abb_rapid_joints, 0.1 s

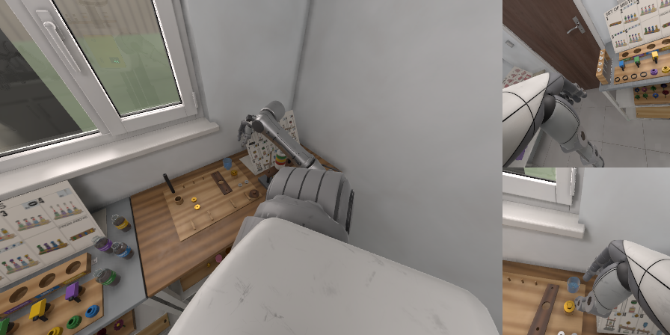R joints -19 46 41 118 51 -77 43, 402 -672 299, 30 28 -91, 70 -71 2, 18, tips 15 27 134, 17 75 135, 6 47 80, -11 44 71. L joints -3 56 28 134 61 -96 22, 451 510 372, 0 0 -100, -100 0 0, 104, tips 9 10 133, 25 -112 135, 6 -113 135, -11 -113 131. Torso joints 812. Base. Head -66 44. Camera 85 -76 775, 29 -66 -70, -91 -40 0
T_ROB_R: MoveAbsJ [-18.6,45.7,41.3,118.4,51.4,-77.0,43.0], vmax, fine, tool0;
T_ROB_R: g_MoveTo 17.6;
T_ROB_R: Set_thumb [14.7,27.1,134.0];
T_ROB_R: Set_index [16.8,74.9,135.1];
T_ROB_R: Set_middle [6.5,47.0,80.2];
T_ROB_R: Set_ring [-10.9,43.8,71.5];
T_ROB_L: MoveAbsJ [-3.1,55.9,28.1,134.1,60.5,-96.0,22.0], vmax, fine, tool0;
T_ROB_L: g_MoveTo 103.7;
T_ROB_L: Set_thumb [8.8,10.0,133.1];
T_ROB_L: Set_index [24.9,-112.4,134.9];
T_ROB_L: Set_middle [6.5,-112.6,135.3];
T_ROB_L: Set_ring [-11.3,-113.3,131.3];
Set_torso [811.9];
Set_base [0.0,0.0,0.0];
Set_head [-66.2,44.1];

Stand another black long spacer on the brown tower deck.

T_ROB_R: MoveAbsJ [-12.8,44.8,32.9,120.0,41.8,-79.1,52.1], vmax, fine, tool0;
T_ROB_R: g_MoveTo 17.7;
T_ROB_R: Set_thumb [15.3,27.6,134.0];
T_ROB_R: Set_index [16.7,74.4,135.0];
T_ROB_R: Set_middle [6.3,47.4,79.8];
T_ROB_R: Set_ring [-10.9,43.7,71.6];
T_ROB_L: MoveAbsJ [-3.1,55.8,28.2,134.1,60.6,-95.9,22.0], vmax, fine, tool0;
Set_base [0.0,0.2,0.0];
